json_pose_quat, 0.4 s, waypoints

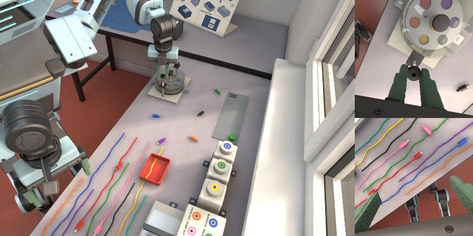R 499 9 199, 0 0 -100, 0 -100 0, 110. L 246 526 128, 0 0 -100, 72 69 1, 20. Base. Camera 858 3 732, -48 49 -73, 67 74 6
{"right": {"position": [0.499, 0.009, 0.199], "rotation": [0.000, 1.000, -0.001, 0.000], "gripper": 0.110}, "left": {"position": [0.246, 0.526, 0.128], "rotation": [0.001, 0.394, 0.919, 0.002], "gripper": 0.020}, "base": [0.000, 0.000, 0.000]}

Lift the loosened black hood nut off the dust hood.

{"left": {"position": [0.219, 0.511, 0.118], "rotation": [0.001, 0.718, 0.696, 0.003], "gripper": 0.000}}
